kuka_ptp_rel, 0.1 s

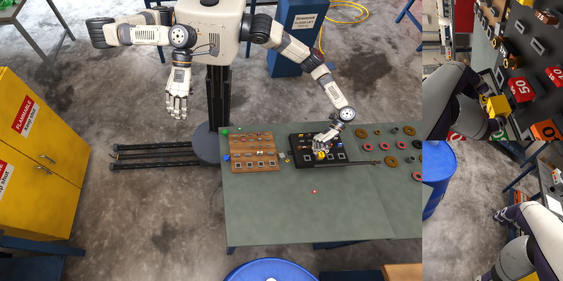R joints 113 18 -85 100 -103 93 -98, 520 19 1380, 0 0 -100, 100 0 0, 96, tips 15 -12 123, 21 106 124, 4 106 125, -13 107 122, -28 104 102. L joints -25 52 29 70 114 -64 -145, 388 622 967, 66 19 -73, -26 96 2, 13, tips 15 -26 124, 15 -64 125, 7 -45 62, -10 -43 56, -22 -42 51. Torso joints 892. Base. Camera 1008 240 2019, -48 -14 -86, -22 98 -4

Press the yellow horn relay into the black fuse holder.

R: PTP_REL {A1 0.00, A2 -0.13, A3 -0.02, A4 -0.13, A5 -0.01, A6 0.00, A7 -0.01}
L: PTP_REL {A1 0.29, A2 -0.03, A3 -0.28, A4 -0.35, A5 -0.13, A6 -0.02, A7 -0.15}
L: GRIP(0.0)
